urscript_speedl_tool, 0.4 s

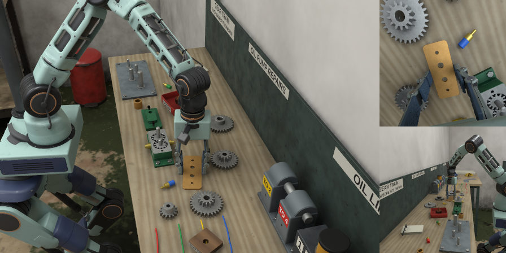R 5 792 872, 0 100 0, -100 0 2, 53. Base. Camera 814, 0 60 80, 100 0 0

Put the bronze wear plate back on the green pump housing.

speedl(in_tool([-0.007, 0.008, -0.098, -0.01, 0.00, -0.06]), a=5)
rq_move(178)
set_base([0.000, 0.000, 0.000])
